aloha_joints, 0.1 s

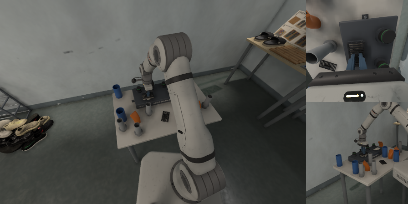R joints -24 42 95 0 43 -85, 586 231 97, 0 0 -100, 94 33 -1, 11. Torso joints 448. Base. Camera -1 155 753, 62 4 -79, 6 -100 0
[-0.414, 0.741, 1.659, -0.003, 0.748, -1.489, 0.10, 0.448, 0.000, 0.000, 0.000]

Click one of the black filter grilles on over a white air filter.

[-0.418, 0.751, 1.655, -0.017, 0.744, -1.481, 0.00, 0.448, 0.000, 0.000, 0.000]
